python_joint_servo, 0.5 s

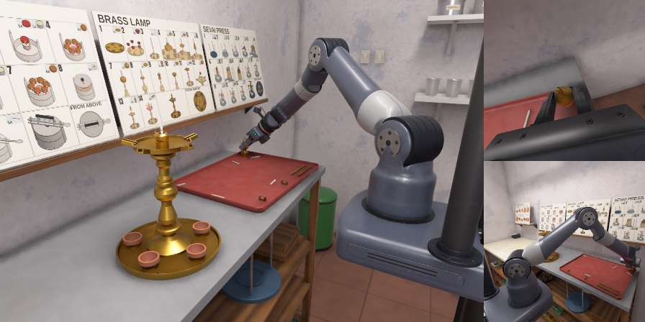R joints 35 65 59 60 29 97, 694 -334 50, 72 0 -69, 0 -100 0, 35. Torso joints 479. Base. Camera 1 829 427, 49 -81 -31, -85 -52 0
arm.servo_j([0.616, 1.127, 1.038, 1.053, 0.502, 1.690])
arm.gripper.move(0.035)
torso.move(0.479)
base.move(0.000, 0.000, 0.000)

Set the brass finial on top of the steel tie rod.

arm.servo_j([0.614, 1.117, 1.045, 1.050, 0.505, 1.692])
arm.gripper.move(0.008)
